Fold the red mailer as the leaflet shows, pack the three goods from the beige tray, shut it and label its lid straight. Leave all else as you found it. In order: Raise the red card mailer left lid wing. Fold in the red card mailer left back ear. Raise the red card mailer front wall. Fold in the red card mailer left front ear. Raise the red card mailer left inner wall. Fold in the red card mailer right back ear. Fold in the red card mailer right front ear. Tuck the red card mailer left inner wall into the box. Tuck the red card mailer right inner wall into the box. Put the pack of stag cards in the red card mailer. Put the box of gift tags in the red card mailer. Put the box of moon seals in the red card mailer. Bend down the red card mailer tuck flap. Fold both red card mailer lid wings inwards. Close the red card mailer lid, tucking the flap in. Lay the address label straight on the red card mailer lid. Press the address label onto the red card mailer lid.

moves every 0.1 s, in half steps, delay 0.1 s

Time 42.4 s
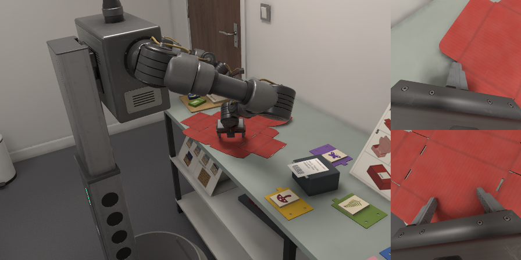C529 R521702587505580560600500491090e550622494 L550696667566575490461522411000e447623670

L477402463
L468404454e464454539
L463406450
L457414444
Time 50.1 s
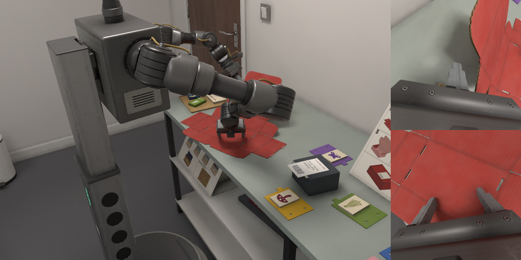C529 R520702587505580560600500491090e550622494 L545679664554577465446500416000e449610675

hold
hold
R503504508489486498470 L468516531505512507500
R506486515483470497500 L432530556509524513500
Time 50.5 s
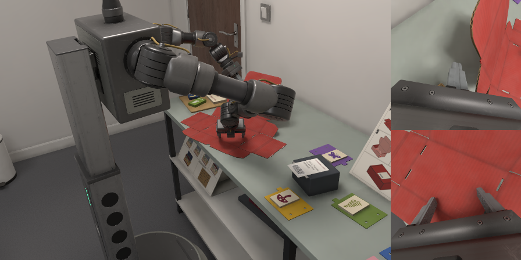C529 R520702587505580560600500491090e550622494 L545679664554577465446500416000e449610675

R512484525478454493500 L404544565512526518500
R514486531477448491500 L403550542512518518500
R510494529476444490500e499438588 L418554498511502517500
R512496528474442491500 L437554461510488515500
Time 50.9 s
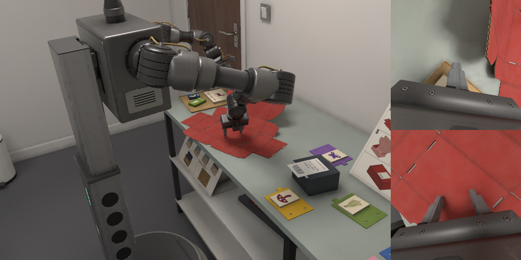C529 R522700591493587549598496520060e552614504 L528687674541584465435500424000e446607678

R514498527476442493500 L454552437508478512500e446534513
R515500529476444493500 L463550431507474510500e451534507
R515500529477444491500 L461550429506472508500e462536502
R514502527477448491500 L465546432506474508500
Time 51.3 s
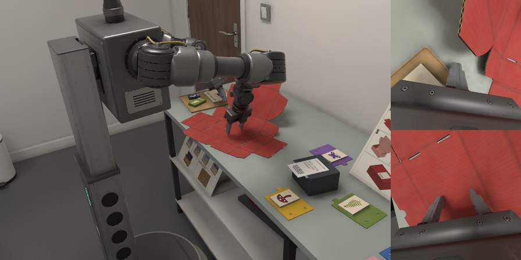C529 R525700596483594530584497554060e549604521 L520697663538589475445499416000e436613680

R510508518484464494500 L477530455503482505500
R504518509 L488514479
R503528501499496498500
R502528499 L502500499500500500500
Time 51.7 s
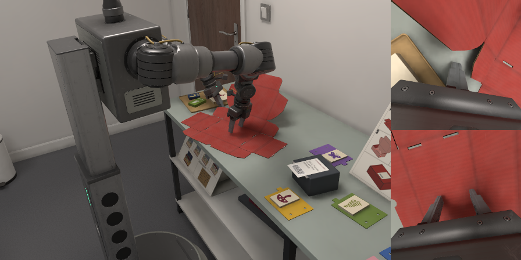C529 R526702600481597518571501571060e542600535 L515702656538590480455500411000e433618680

R502520499 L503500498
L502500499
L501502502
hold
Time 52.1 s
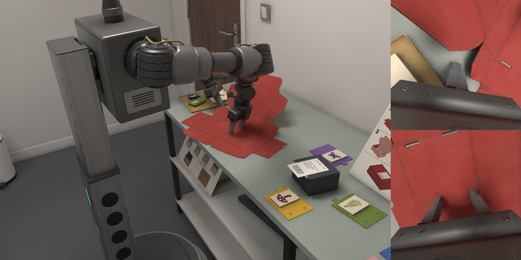C529 R526703600482597518571500571060e541602535 L515702655538590481455500411000e433618679

hold
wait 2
L502500499
hold
hold
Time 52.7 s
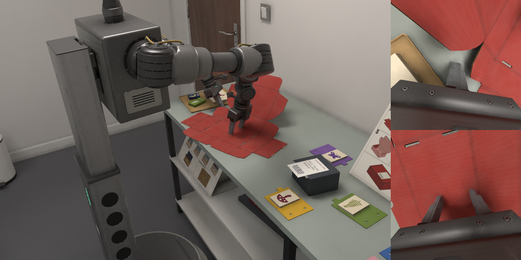C529 R526703600482597518571500571060e541602535 L515702655538590481454500411000e432618680

hold
L487492487
L472480473
L464466462
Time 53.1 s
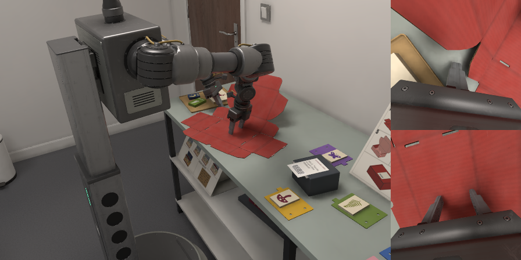C529 R526703600482597518571500571060e541602535 L514700654538590481454500411000e432618680

L470460460
L485462450
L503470440499500503500
L523480431
